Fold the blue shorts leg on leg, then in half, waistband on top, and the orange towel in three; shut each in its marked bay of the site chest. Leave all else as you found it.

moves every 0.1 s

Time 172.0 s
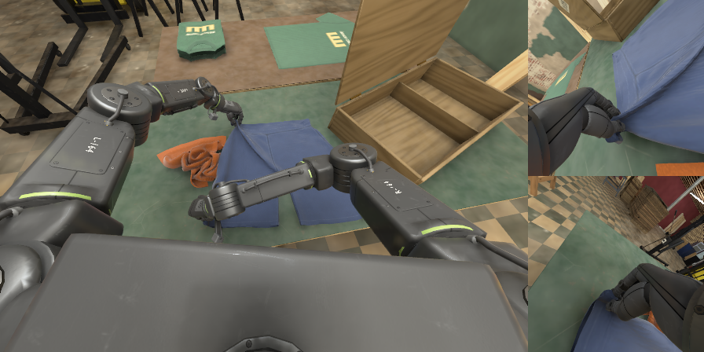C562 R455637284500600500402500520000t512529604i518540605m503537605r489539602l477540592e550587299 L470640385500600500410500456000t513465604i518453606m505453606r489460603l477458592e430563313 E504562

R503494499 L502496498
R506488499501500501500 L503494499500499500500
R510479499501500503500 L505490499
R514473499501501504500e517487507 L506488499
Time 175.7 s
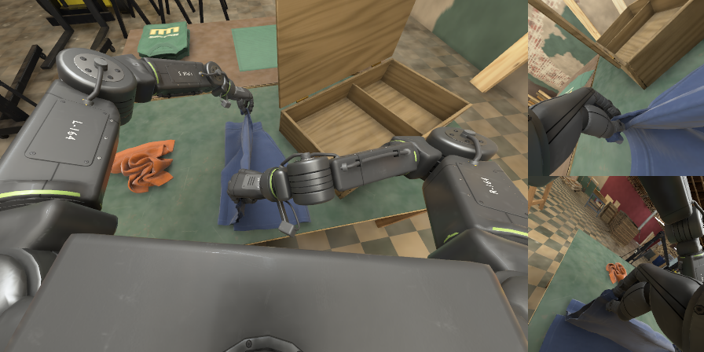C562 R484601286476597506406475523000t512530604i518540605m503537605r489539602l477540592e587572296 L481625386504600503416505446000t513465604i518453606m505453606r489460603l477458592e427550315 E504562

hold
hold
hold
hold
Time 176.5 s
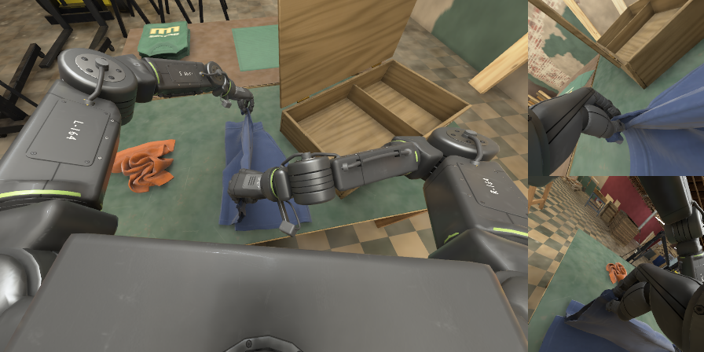C562 R485601286476597506406476523000t512530604i518540605m503537605r489539602l477540592e589572296 L482625386504600503416505446000t513465604i518453606m505453606r489460603l477458592e430550315 E504562

hold
hold
hold
R503504499500499500500 L501499499
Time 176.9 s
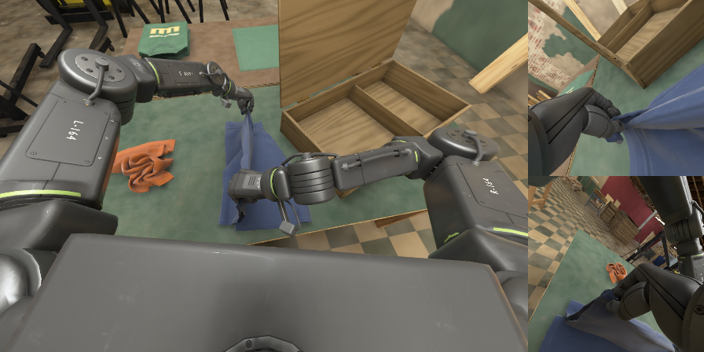C562 R485601286476597506406476523000t512530604i518540605m503537605r489539602l477540592e589572296 L482625386504600503416505446000t513465604i518453606m505453606r489460603l477458592e430550315 E504562

R505509500500497501500 L501500499500499500500
R510516502500494502500 L502501499500498500500
R513520503501492502500 L503502499500497500500
R516523503501492502500 L504502499500496500500
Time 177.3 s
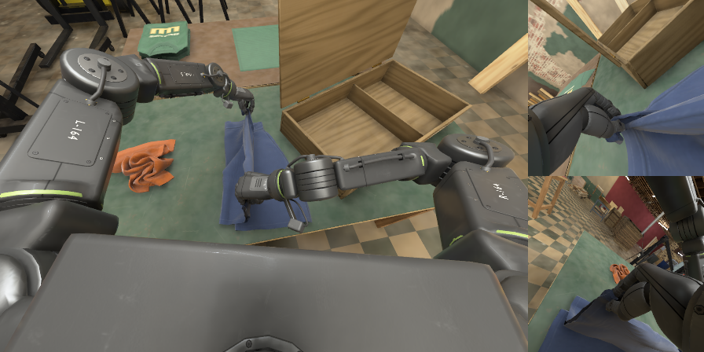C562 R488607287474597504405474516000t512530604i518540605m503537605r489539602l477540592e594572293 L483626387504600503417505444000t513465604i518453606m505453606r489460603l477458592e430550315 E504562

R517523503501492502500 L504502499501496500500
R518522502500493501500 L504502499501497500500
R519521502500494500500 L504503499501497499500
R520520502500495499500 L504503499500497499500
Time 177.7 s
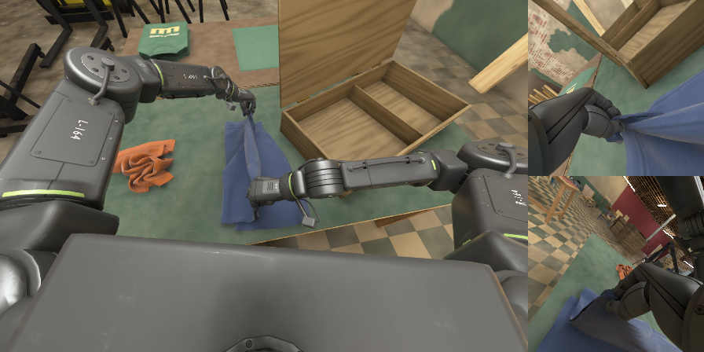C562 R494615288473596502404473508000t512530604i518540605m503537605r489539602l477540592e601571288 L484627387505600504419506441000t513465604i518453606m505453606r489460603l477458592e431549315 E504562

R521520502500496498500 L504504499500497499500
R522519502500496498500 L504504499500497500500
R522519502500496498500 L504504499501497500500
R522518502500495499500 L504504499501497500500
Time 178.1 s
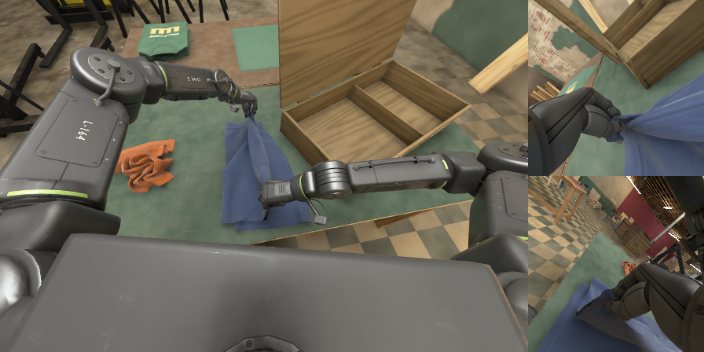C562 R502622289474597501403474503000t512530604i518540605m503537605r489539602l477540592e606567284 L486629387505600504422506438000t513465604i518453606m505453606r489460603l477458592e433550316 E504562

R523518503500495498500 L504505499501497499500
R523517503500496498500e504476502 L504505499500497499500
R523516503500497497500e503476503 L504506499500496499500
R523516502500498496500e503481501 L505506499500496500500
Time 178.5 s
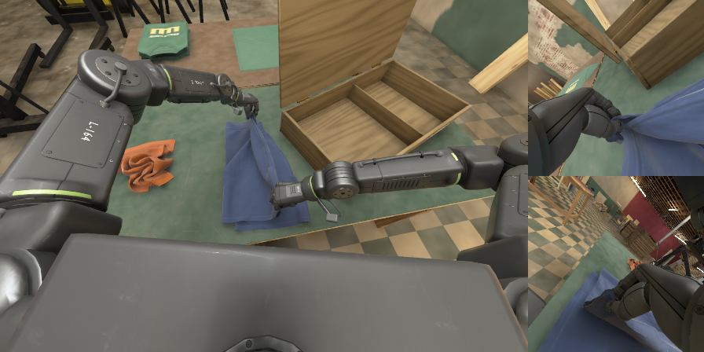C562 R510628290476597500403476498000t512530604i518540605m503537605r489539602l477540592e609560283 L487631387506600504424507435000t513465604i518453606m505453606r489460603l477458592e434551316 E504562

R523515502500498495500e505491496 L505507499501496500500
R523515501500499494500e507498492 L506507499501496500500
R524515501500499494500e507500491 L506509499501495499500
R524515501500499494500e509503488 L506509499501495499500
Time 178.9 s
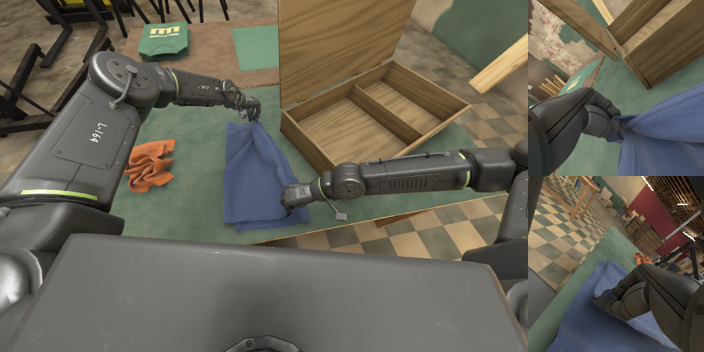C562 R519634291483598500402483497000t512530604i518540605m503537605r489539602l477540592e611558281 L489635387506600505428508431000t513465604i518453606m505453606r489460603l477458592e437552316 E504562

R524514501500499493500e509505487 L505510499501495499500
R523514501500500493500 L505511499501496500500
R523515501500500492500 L505512499500496500500
R523515501500501492500 L505512499500496500500
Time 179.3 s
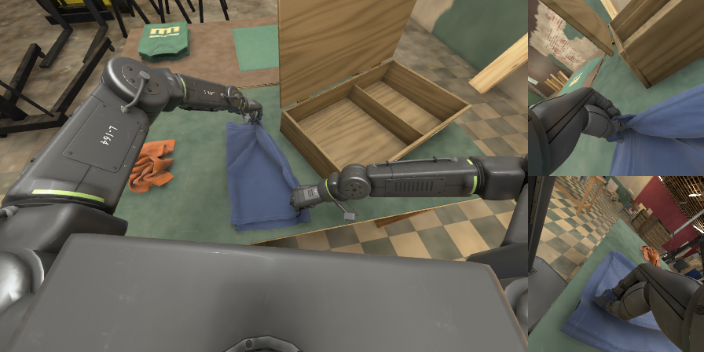C562 R527639292491600500400491496000t512530604i518540605m503537605r489539602l477540592e614559277 L491639387506600506432508428000t513465604i518453606m505453606r489460603l477458592e440554317 E504562

R522515500500502491500 L505513499500497500500
R519513499500503492500 L503511500501497500500
R514510499500502494500e503504494 L502509499
R508506499 L501505500
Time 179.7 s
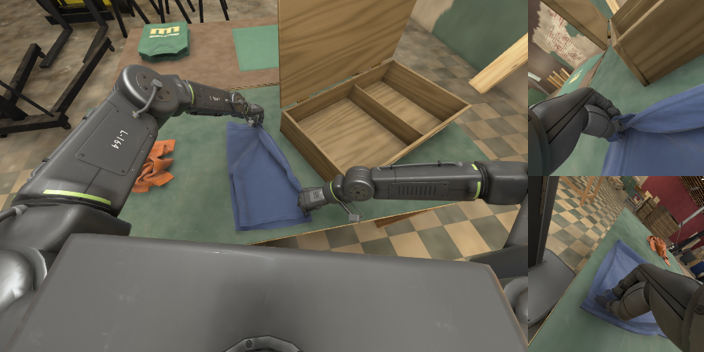C562 R534644292499600500400499499000t512530604i518540605m503538605r489539602l477540592e616560274 L493643387506600507434509426000t513465604i518453605m505453606r489460603l477458592e443557316 E504562

hold
L499500499
hold
hold
R499500497 L499499499
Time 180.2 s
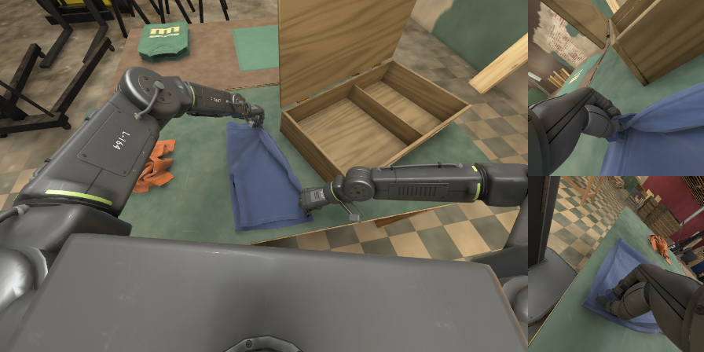C562 R535644292500600500400500499000t512530604i518540605m503538605r489539602l477540592e616560274 L493643387506600507434509426000t513465604i518453605m505453606r489460603l477458592e443558316 E504562

R499501496 L500500499
R499502495 L500501500
R499503495 L500501500
R499503495 L500501500
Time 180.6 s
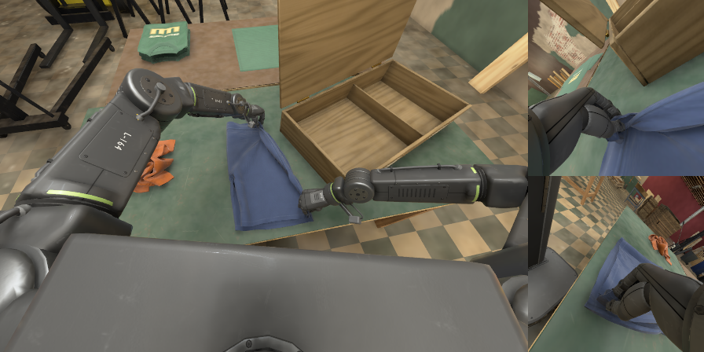C562 R535645292500600500400500499000t512530604i518540605m503538605r489539602l477540592e616561273 L493644388505600507434509426000t513465604i518453605m505453606r489460603l477458592e444558316 E504562

R498503495
L500500499
hold
hold
hold
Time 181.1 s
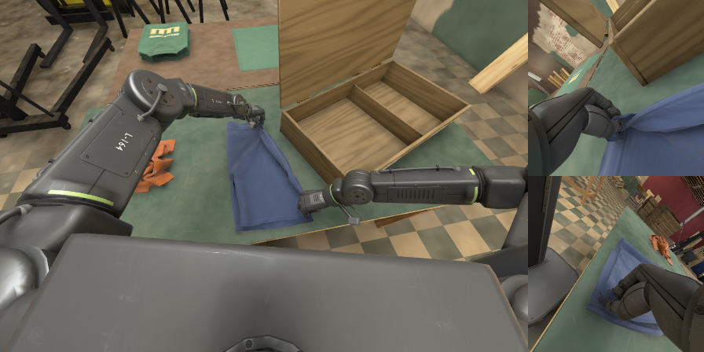C562 R534646291500600500400500499000t512530604i518540605m503538605r489539602l477540592e616562273 L493644388505600507434509426000t513465604i518453606m505453606r489460603l477458592e444559316 E504562

Rt507540475i496477486m502490493r500501500l499501500 Lt506461472i498523488m499513493r500498500l500498500
Rt503523490i498494496m500503498r499508500l498506501 Lt503480489i499509495m499503497r500492500l498492501
Rt501497500i500513501m500517501r499517501l498516501 Lt500507499i500493499m500490499r499483500l498482501
Rt500486501i500519500m500520500r500517500l500519500 Lt500519501i500487500m502486500r500482500l500484500
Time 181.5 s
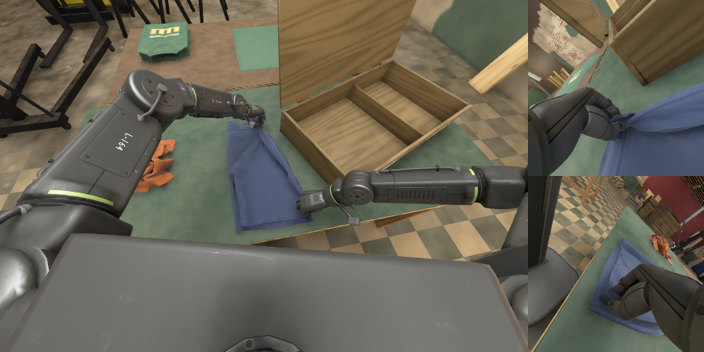C562 R534646291500600500400500499003t512532603i517547605m503548605r488550603l475550593e616562273 L493644388505600507434509425005t514466603i518449605m503449605r489449603l475447593e444559316 E504562

Rt502482501i500520499m501517500r501510499l502516499 Lt499521501i500486500m502486500r501489499l501489499
Rt500487501i500513500m501513500r501508499l501507499 Lt499519500i500491500m501492500r501493500l501495499
Rt500496500i500504500m501507500l501504499 Lt499511499i500497500m500497500l501496499
Rm500504500 Lt499502500i500501500
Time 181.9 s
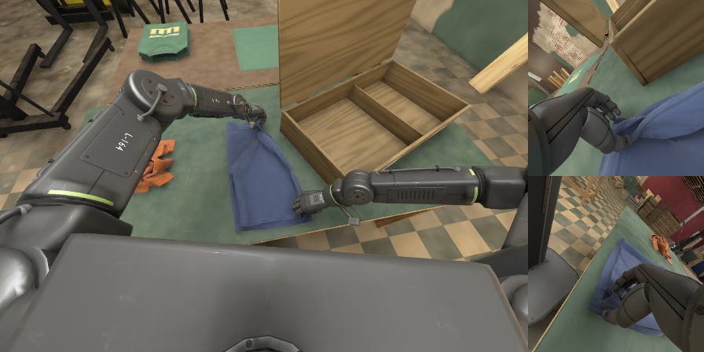C562 R534646291500600500400500499034t513517604i518562605m504563605r489561602l477562592e616562273 L493644388505600507434509425037t513487604i518438605m503438605r490439603l477438592e444559316 E504562

Ri500498500m500499500 Lt500497500m500501500r500499500
Lt500495501
hold
Rm500499500
hold
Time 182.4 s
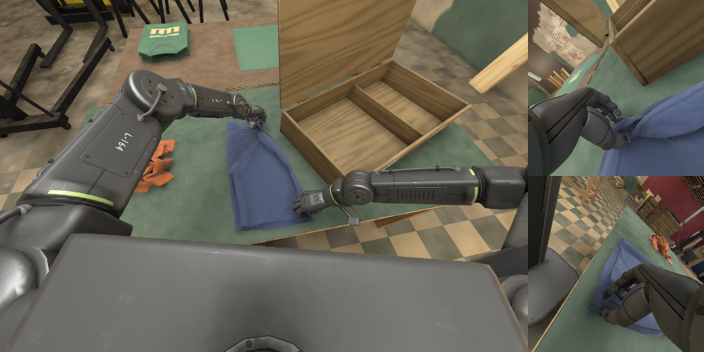C562 R534646291500600500400500499032t513517604i518561605m504562605r489561602l477563592e616562273 L493644388505600507434509426031t513482605i518439605m504439605r490439602l477437592e444559316 E504562

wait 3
R498500498 L498500499
hold
hold
R498499499
hold
hold
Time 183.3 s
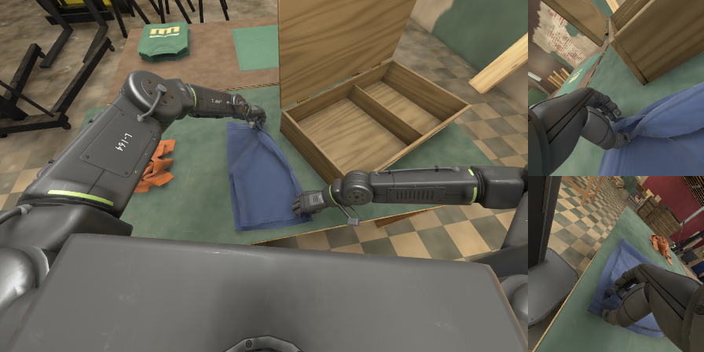C562 R534646290500600500400500499032t513517604i518561605m504562605r489561602l477563592e616562274 L493645388505600507434509426031t513482605i518439605m504439605r490439602l477437592e444559316 E504562

Lt499500499
R500496499t500494500i500507500m500506500r500507500l500506500 L500495499500500499500t499506499i500495500m500495500r500495500l500494500
R501489499t500489500i500511500m500510500r500511500l500511500 L502489499501500498500t499513499i500489500m500489500r500489500l500489500
R503479499r500510500 L504480499503500497500
R504469500t500494500 L504473498505500496500t500507500
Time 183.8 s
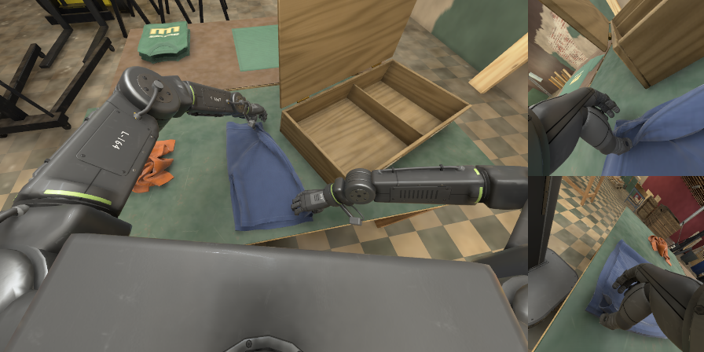C562 R534643290500600500400500499049t513509604i518570605m504570605r489571602l477573592e617560272 L494642388507599508434511426050t512492604i518430605m504430605r490430603l477427592e443557316 E504562

R505465501501503500500 L502469498505499496500t500502500
R504465502501507500500 L497469497504498496500
R503467505500512500500 L491471497503497497500
R502469509500515500500 L484472495502497498500
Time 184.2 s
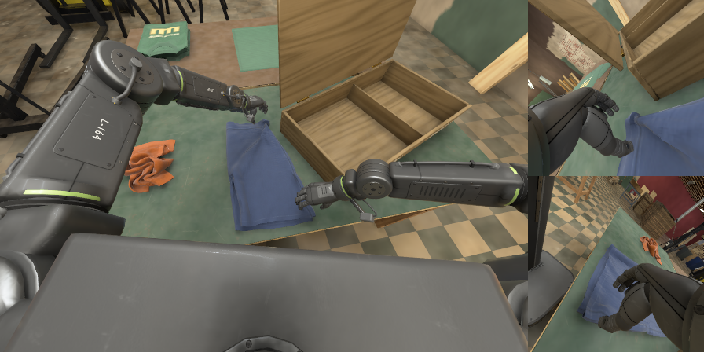C562 R536631292500600500400500506053t512506604i518572605m504571605r489572602l477574592e621555266 L494631388512598514436518425054t512494604i518428605m504428605r490428602l477426592e439547317 E504562

R501471514500517500500 L477474494501497499500
R500473517500517500500 L471476493501496499500
R499476519500518500500 L468479492501496499500
R500479520500518500500 L467483492501496499500
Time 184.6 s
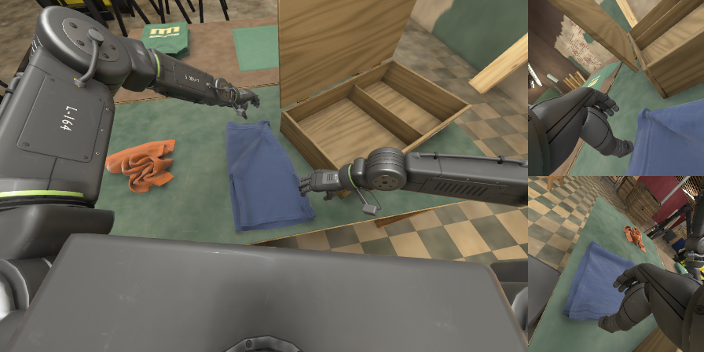C562 R537621297500600500403500526053t512506604i518572605m504571605r489572602l477574592e623552263 L485623386512598516440520423054t512494604i518428605m504428605r490428602l477426592e431537315 E504562

R500481520500518500500 L467486492501497499500
R501483520500517500500e499493504 L467488492501497499500
R502484521500517500500 L467489493
R502484522500517500500 L467490493501498499500
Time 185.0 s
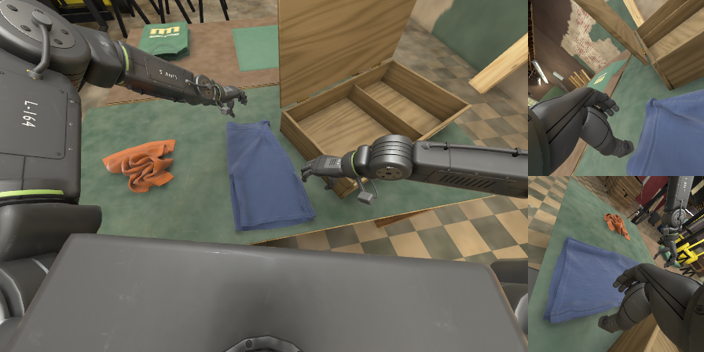C562 R537615305500600500411500546053t512506604i518572605m504571605r489572602l477574592e623550264 L473618383513598518443522421054t512494604i518428605m504428605r490428602l477426592e421532311 E504562

R503485522500518500500 L466491493501498499500
R503486523501518499500 L464492492501497499500
R503487524501518499500 L463493492501497499500
R503488525501517500500 L462493492501497499500
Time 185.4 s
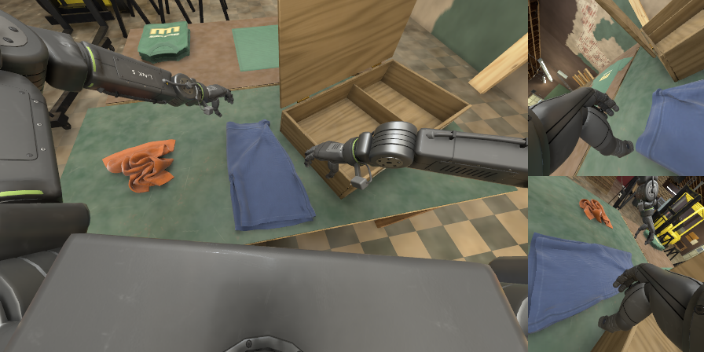C562 R538610313500600500423500564053t512506604i518572605m504571605r489572602l477574592e622549266 L461615381513597520446524419054t512494604i518428605m504428605r490428602l477426592e411531306 E504562

R504490527500517500500 L461495492
R504492528500517500500 L459495492501498500500
R504493525500516500500 L462496492501498500500
R503495521501513500500 L469497493501498499500
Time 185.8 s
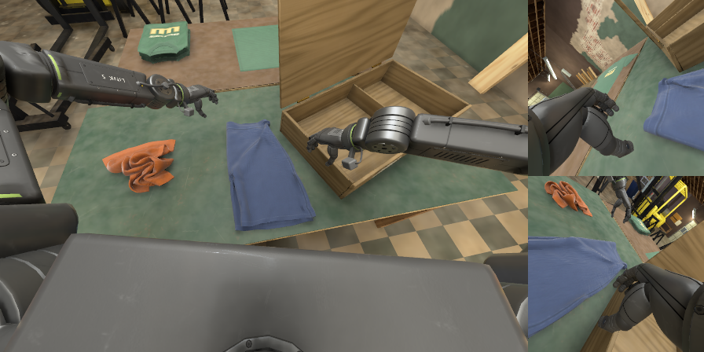C562 R540607323500600499438500579053t512506604i518572605m504571605r489572602l477574592e620548270 L448614379513597522448525418054t512494604i518428605m504428605r490428602l477426592e400532299 E504562

R503497514501509500500 L479499495
L489500497500499500500
R501499502
hold
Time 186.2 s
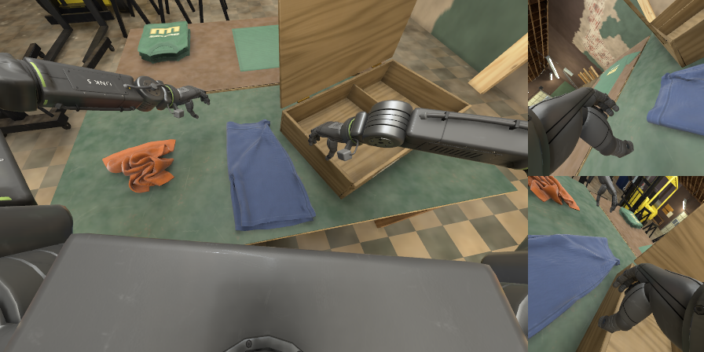C562 R541606327500600500445500583053t512506604i518572605m504571605r489572602l477574592e619549272 L442614378514597522450526418054t512494604i518428605m504428605r490428602l477426592e396534296 E504562

hold
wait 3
L501499499
hold
hold
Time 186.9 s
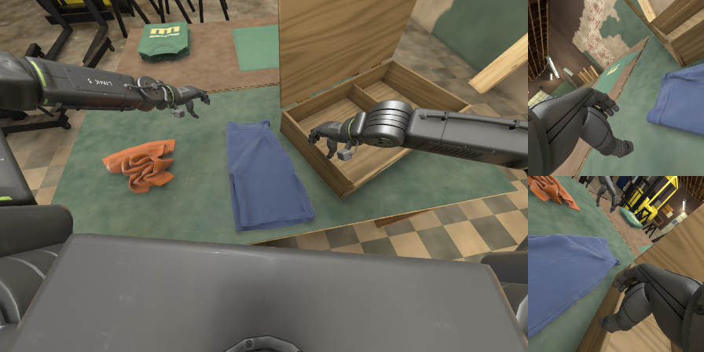C562 R541606327500600500445500583053t512506604i518572605m504571605r489572602l477574592e619549272 L442614378513597522450526418054t512494604i518428605m504428605r490428602l477426592e396534296 E504562

hold
L500498499
R500495499e499495502 L500494499e500497501
R500487499e499487502 L500486499e500489501
R500477499e499478501 L500477499e500480501
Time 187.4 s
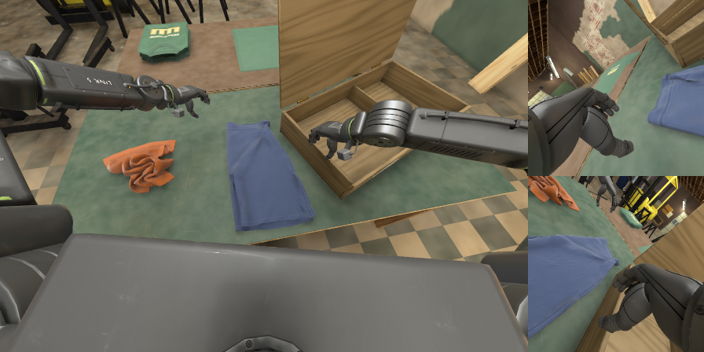C562 R541606327500600500445500583053t512506604i518572605m504571605r489572602l477574592e619548272 L442614378513597522450526418054t512494604i518428605m504428605r490428602l477426592e396534296 E504562

R500470499e499473501 L500470498e501473500
R500470499e500474501 L500469498e501473500
R500474499e499477501 L501473498e501476500
R500479499e499480501 L501478499e500480501
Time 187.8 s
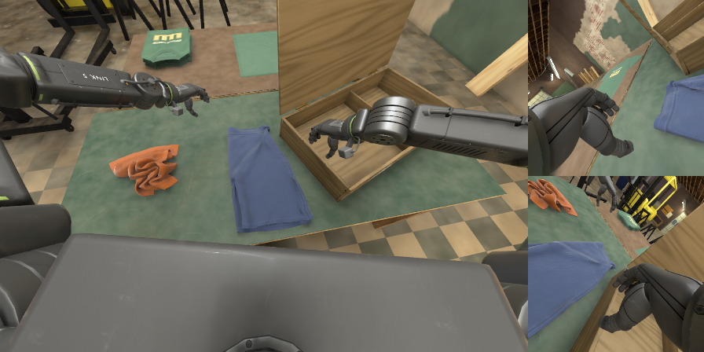C562 R541604327500600500445500583053t512506604i518572605m504571605r489572602l477574592e619547272 L442611378513597522450526418054t512494604i518428605m504428605r490428602l477426592e396532296 E504562

R500478499e499479501 L500479499e501480502
R500480499e499478501 L500480499e500481502
R500485499e499482502 L500485499e500486502
L500492499e500494502
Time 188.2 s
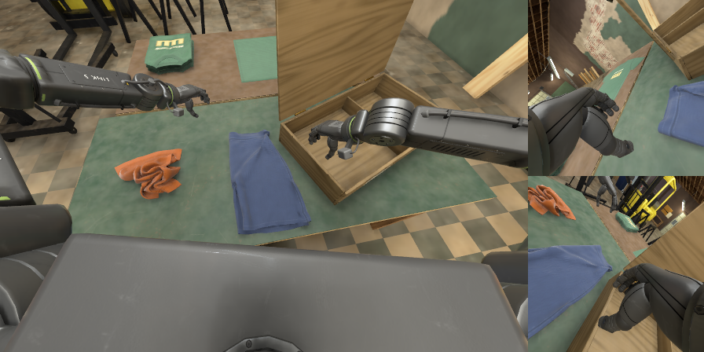C562 R540606327500600500445500583053t512506604i518572605m504571605r489572602l477574592e619548272 L442613378513597522450526418054t512494604i518428605m504428605r490428602l477426592e396533296 E504562

Le501499502
hold
hold
hold
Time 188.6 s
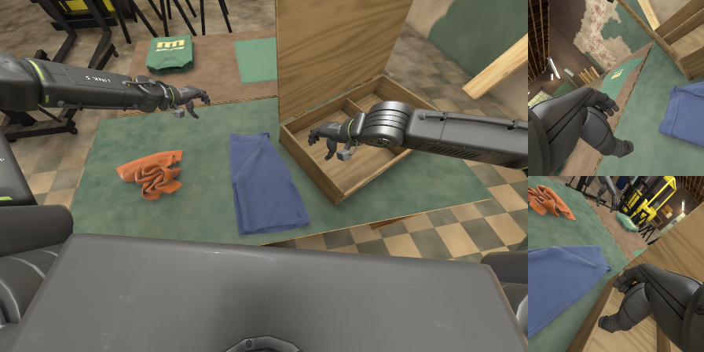C562 R540607327500600500445500583053t512506604i518572605m504571605r489572602l477574592e619549272 L442614378513597522450526418054t512494604i518428605m504428605r490428602l477426592e396534296 E504562

hold
B502499506
B508497521
B516495539
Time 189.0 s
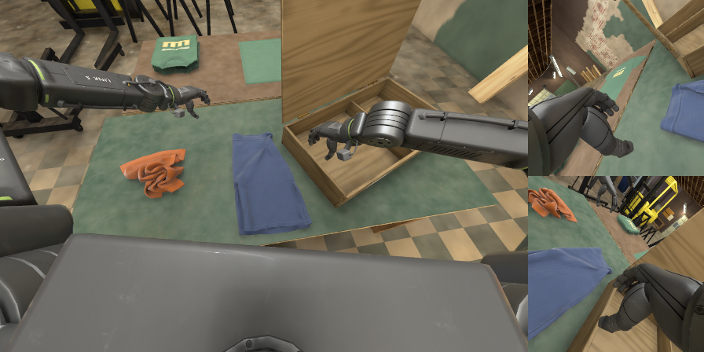C562 R540606328500600501445499583053t512506604i518572605m504571605r489572602l477574592e619549270 L442614378513597522450526418054t512494604i518428605m504428605r490428602l477426592e397534298 E504562

B521493553
B523492558
B521493553
B516495539
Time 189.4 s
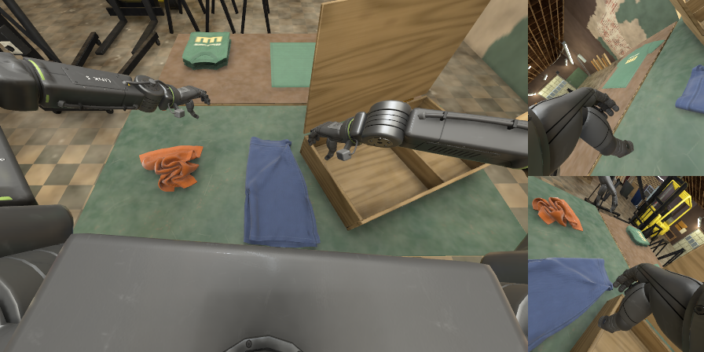C563 R540607327500600500445500583053t512506604i518572605m504571605r489572602l477574592e619549268 L442614377513597522450525417054t512494604i518428605m504428605r490428602l477426592e397534296 E504562

B508498520
hold
hold
R501499498
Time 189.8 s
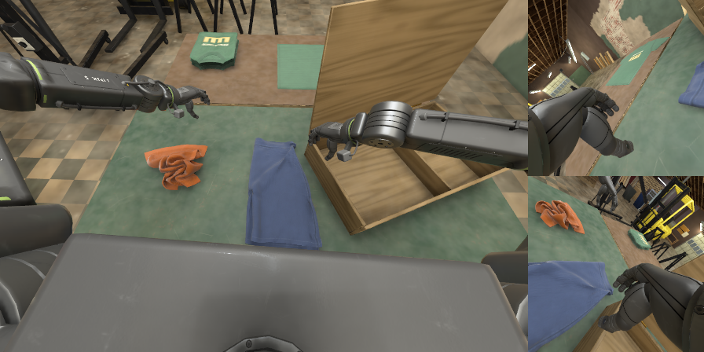C562 R541606327500600500445500583053t512506604i518572605m504571605r489572602l477574592e619549272 L442614378513597522450526418054t512494604i518428605m504428605r490428602l477426592e396534296 E504562

hold
hold
hold
hold
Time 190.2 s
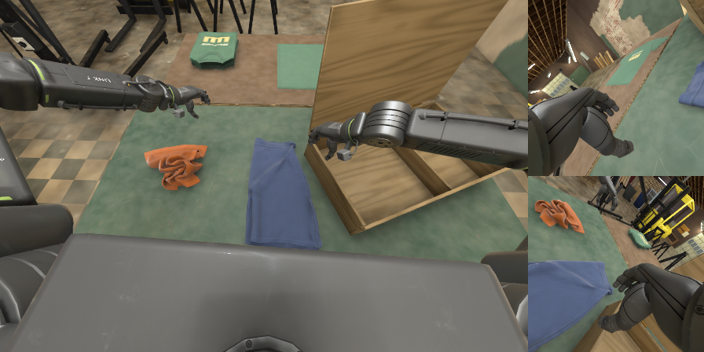C563 R541607327500600500445500583053t512506604i518572605m504571605r489572602l477574592e619549271 L442614378513597522450526417054t512494604i518428605m504428605r490428602l477426592e396534296 E504562

hold
E498500
E490500
E482500
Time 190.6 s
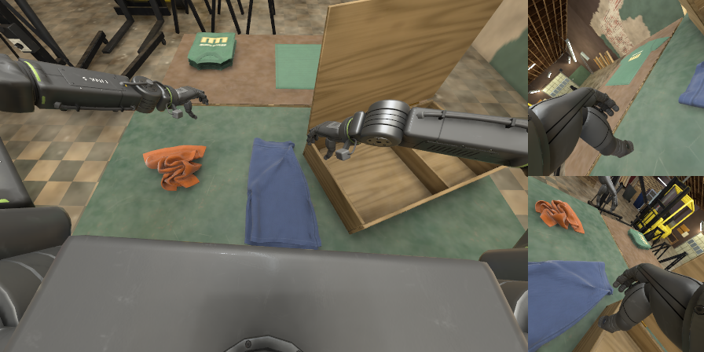C562 R539607328500600500443500582053t512506604i518572605m504571605r489572602l477574592e618549274 L439614377513597522451526417054t512494604i518428605m504428605r490428602l477426592e395534294 E503562

E483500
hold
hold
hold
hold
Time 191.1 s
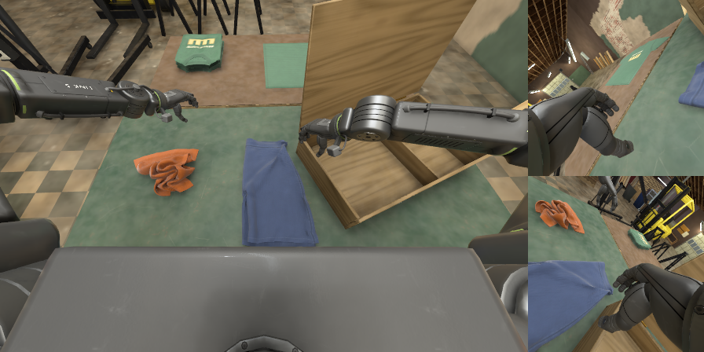C562 R534607330500600500439500579053t512506604i518572605m504571605r489572602l477574592e616549280 L432614374512597523455526414054t512494604i518428605m504428605r490428602l477426592e392534289 E500562

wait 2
R498505506500501500500 L507504500499500500500
R495512513500502500500 L516509501498499501500
R490521524500504500500 L527517502497498502500
R488528532500505500500 L535522503496498503500
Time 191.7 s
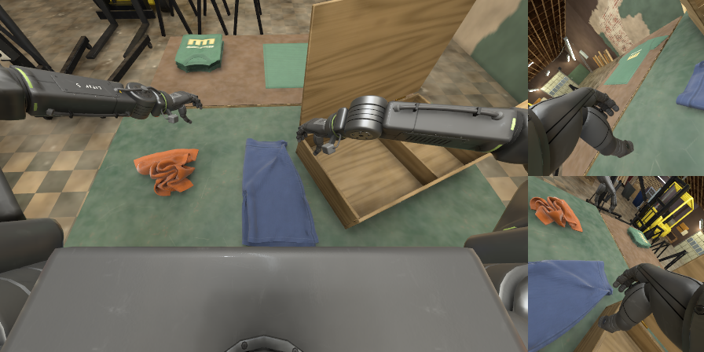C562 R532610334500600500441500580053t512506604i518572605m504571605r489572602l477574592e613550284 L437617374511597521456524413054t512494604i518428605m504428605r490428602l477426592e396534293 E500562

R486531537500506500500 L540525503495498502500
R486532538501507500500 L541526503494498502500
R485532538501507500500 L541526503494498502500
R485532538501507500500e469517525 L541526503495498503500
